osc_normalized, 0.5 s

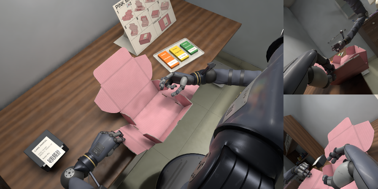R 378 -110 923, -2 100 -7, 99 3 16, 40, tips 15 19 124, 24 74 126, 6 74 125, -10 40 66, -22 39 60. L 400 177 885, 1 -69 -72, -1 72 -69, 0, tips 15 -38 124, 23 -51 126, 7 -51 124, -10 -40 60, -21 -39 54. Base. Camera 136 355 1648, 36 -43 -83, -78 -63 -2

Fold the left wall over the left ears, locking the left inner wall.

[0.000, 0.000, 0.000, 0.000, 0.000, 0.000, 0.16, 0.000, 0.000, 0.000, 0.000, 0.000, 0.000, 0.000, 0.000, 0.000, 0.000, 0.000, 0.000, 0.000, 0.000, 0.000, 0.015, 0.271, -0.002, 0.000, 0.000, 0.000, 1.00, 0.000, 0.000, 0.000, 0.000, 0.000, 0.000, 0.000, 0.000, 0.000, 0.000, -0.006, -0.010, -0.001, -0.007, -0.013, 0.000, 0.000, 0.000]
